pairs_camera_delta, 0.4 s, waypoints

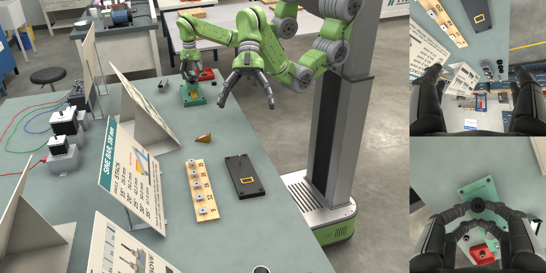R -56 -279 1586, 8 84 54, -98 -4 21, 22, tips 19 -18 146, 18 20 146, -18 6 142, -18 -6 142. L 120 -97 976, -7 99 -11, 97 5 -22, 126, tips 18 74 147, 18 -74 147, -18 -74 147, -18 74 147. Base. Camera 737, -8 -84 -54

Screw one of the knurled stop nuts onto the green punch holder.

R: position x=+0 y=-2 z=+2 rotation rx=-0.1 ry=-1.0 rz=-0.8 grip=+1 thumb thumb_x=+0 thumb_y=-1 thumb_z=-1 index index_x=+0 index_y=+1 index_z=+0 middle middle_x=+0 middle_y=+1 middle_z=-1 ring ring_x=+0 ring_y=-1 ring_z=-1 | L: position x=+0 y=+0 z=+0 | base forward=+0 left=+0 turn_left=+0.0
